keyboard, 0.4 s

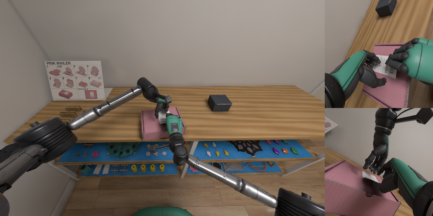R 26 446 397, -13 63 76, 0 -77 64, 14, tips 15 27 124, 15 67 126, 6 44 74, -10 40 66, -22 39 59. L -7 435 434, -9 99 -11, -62 -14 -77, 52, tips 15 -13 124, 21 -80 126, 4 -81 125, -12 -81 121, -28 -83 110. Base. Head 0 37. Camera 547, 0 67 74, 100 0 0

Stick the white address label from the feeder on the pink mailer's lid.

R> x1 L> f18
